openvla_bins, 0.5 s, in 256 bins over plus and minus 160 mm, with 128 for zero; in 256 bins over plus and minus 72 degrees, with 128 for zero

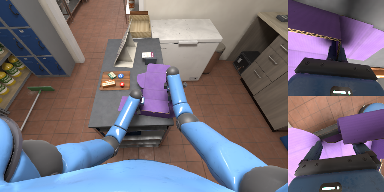R 196 -14 903, 12 57 82, -15 82 -55, 94. L -42 66 937, 2 32 95, -100 -7 5, 6. Base. Camera 837, 0 -55 -83

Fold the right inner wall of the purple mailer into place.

126 145 122 130 128 128 254 128 128 128 128 128 128 0 128 128 128
